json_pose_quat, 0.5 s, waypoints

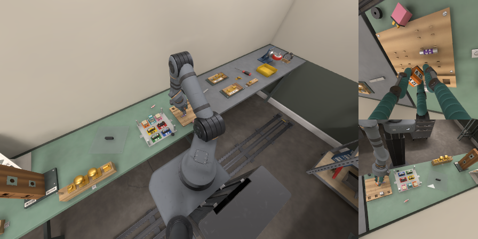R 533 -276 81, 20 -38 -90, -41 80 -43, 32. Base. Camera 0 129 884, 47 -32 -82, -56 -83 0
{"arm": {"position": [0.533, -0.276, 0.081], "rotation": [0.053, -0.230, 0.948, -0.212], "gripper": 0.032}, "base": [0.000, 0.000, 0.000]}

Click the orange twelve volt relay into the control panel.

{"arm": {"position": [0.576, -0.098, 0.100], "rotation": [0.111, -0.500, 0.839, -0.184], "gripper": 0.000}}
